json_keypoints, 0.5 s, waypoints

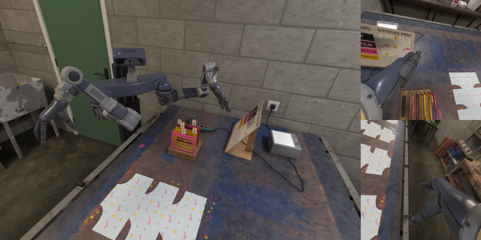R 388 -440 362, 14 6 -99, 12 -99 -5, 96, tips 15 -12 123, 21 106 124, 4 106 125, -13 107 122, -28 104 102. L 470 315 343, 28 -67 -69, -65 -66 38, 30, tips 55 -104 74, 27 -143 97, 5 -154 102, -17 -146 96, -39 -120 89. Base. Camera 1116 -394 790, -69 51 -51, 57 82 5
{"right": {"points": [371.7, -448.0, 481.0, 380.8, -382.9, 365.1, 395.0, -498.0, 359.7], "thumb": [14.9, -12.0, 123.1], "index": [21.1, 105.6, 124.2], "middle": [3.9, 106.3, 125.3], "ring": [-12.5, 106.7, 121.6], "little": [-28.1, 104.4, 102.2]}, "left": {"points": [437.0, 395.6, 425.7, 454.2, 298.9, 352.3, 486.5, 332.0, 333.3], "thumb": [55.1, -103.6, 74.2], "index": [26.8, -143.4, 96.5], "middle": [4.8, -153.7, 102.1], "ring": [-17.5, -145.5, 96.5], "little": [-39.2, -120.3, 88.5]}, "base": [0.0, 0.0, 0.000]}

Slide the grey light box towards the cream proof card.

{"right": {"points": [371.7, -448.1, 481.2, 381.0, -383.0, 365.3, 395.2, -498.0, 359.9]}, "left": {"points": [382.0, 515.8, 407.3, 416.8, 412.1, 351.9, 446.5, 446.4, 329.4], "thumb": [56.0, -102.9, 74.9], "index": [26.8, -143.5, 96.5], "ring": [-17.4, -145.4, 97.8], "little": [-39.6, -122.0, 85.3]}, "base": [0.0, -0.1, 0.000]}
